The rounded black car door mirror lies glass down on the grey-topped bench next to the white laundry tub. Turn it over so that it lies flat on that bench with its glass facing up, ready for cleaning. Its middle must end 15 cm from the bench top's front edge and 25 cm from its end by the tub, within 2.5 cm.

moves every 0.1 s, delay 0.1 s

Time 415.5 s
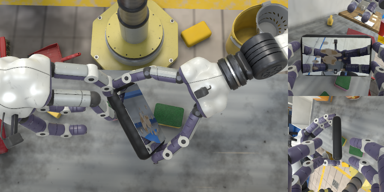C576 R469670282565575491425562476071t529452734i529548734m471549735r471452734e362692352 L501702283415538462452477585193t529610736i529391735m471391735r471610735e676707353

R494492501e493488504 L546485510507495488500
L548492508508494486500
L548498506509493486500
R501500501 L548503507509493486500
L547507506508493486500
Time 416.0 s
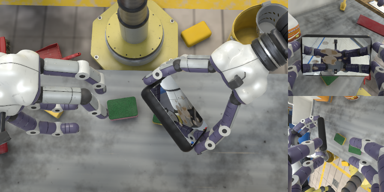C576 R467667282565576492425562476071t529452734i529548734m471549735r471452734e358686354 L526698287430559460439478576193t529610736i529391735m471391735r471610735e682700363

L547512504508493485500
R500500500 L546516504508493485500
L543519504509493485500
L543523504509492484500
L539527502509492484500e497498494
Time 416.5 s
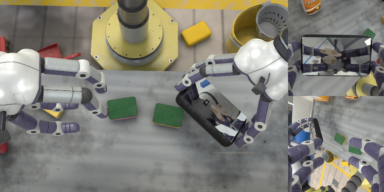C576 R467667282565576492425562476071t529452734i529548734m471549735r471452734e358686354 L551708290452580463426485565193t529610736i529391735m471391735r471610735e684698367

L536531502509493484500
L532535502509493484500
L526538501508493485500
L517538501506494487500
L510534501505495490500
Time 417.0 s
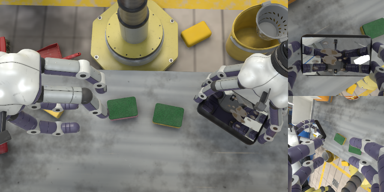C576 R467667282565576492425561476071t529452734i529548734m471549735r471452734e358686354 L569727291478593472416496554193t529610736i529391735m471391735r471610735e683698365

L504519501
hold
L500497501
hold
L500500500
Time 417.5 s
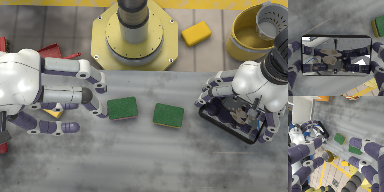C576 R467667282565576492425561476071t529452734i529548734m471549735r471452734e358686354 L571735291485595474414500551193t529610736i529391735m471391735r471610735e682700362

L501507500
L500515501
L500516501
L500513501
L501509501
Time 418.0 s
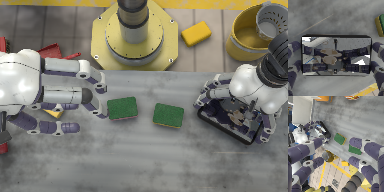C576 R467667282565576492425562476071t529452734i529548734m471549735r471452734e358686354 L571742291485596475414500551193t529610736i529391735m471391735r471610735e682701363

L501506500
L501503500
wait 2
L500503500t500485503i500523505m500523505r500476505
L500502501t499500500i500500501m500500501r500500501
L500501501t500502500i500498500m500498500r500502500
Lt500504500i500497500m500497500r500504500
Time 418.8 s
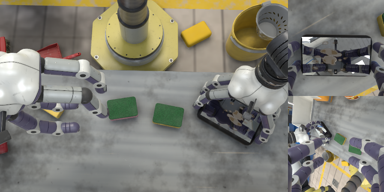C576 R467667282565576492425562476071t529452734i529548734m471549735r471452734e358686354 L571744291485596475414500551197t529612735i529389735m471389734r471612734e683701364

Lt500510498i500490498m500490498r500509498
L500499500t500502500i500498500m500497500r500501500
L500491500t500509494i500489495m500489495r500510495
L501481502t500509494i500490494m500491495r500509495
L503469505497500501500r500509495
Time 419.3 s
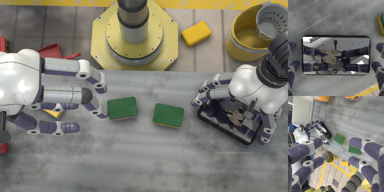C576 R467667282565576492425562476071t529452734i529548734m471549735r471452734e358686354 L571741291485595474414500551202t529622731i529379732m471378731r471622731e683701364

L505459508494500503500
L508456513492500505500
L509457516491500506500
L509463515492500505500t500499500
L507472513494500504500
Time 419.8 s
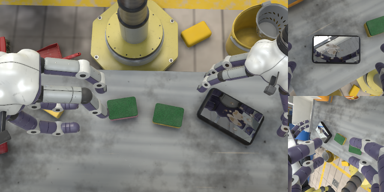C576 R467667282565576492425562476071t529452734i529548734m471549735r471452734e358686354 L575720297478590462414501551202t529628728i529372728m471373728r471628728e687697373

L504485507497500503500
hold
L500500499
hold
hold
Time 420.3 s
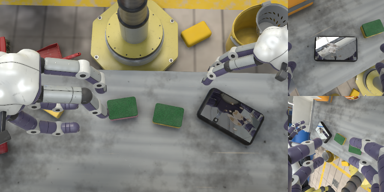C576 R467667282565576492425562476071t529452734i529548734m471549735r471452734e358686354 L576714299475587458414500551202t529628728i529372728m471373728r471628728e690696381

hold
hold
hold
hold
hold
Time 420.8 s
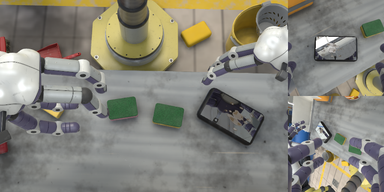C576 R467667282565576492425562476071t529452734i529548734m471549735r471452734e358686354 L576714299475587458414500551202t529628728i529372728m471373728r471628728e690696380

hold
hold
hold
hold
hold
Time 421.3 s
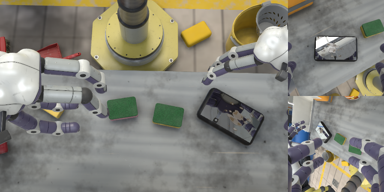C576 R467667282565576492425562476071t529452734i529548734m471549735r471452734e358686354 L576714299475587458414500551202t529628728i529372728m471373728r471628728e690696380

done
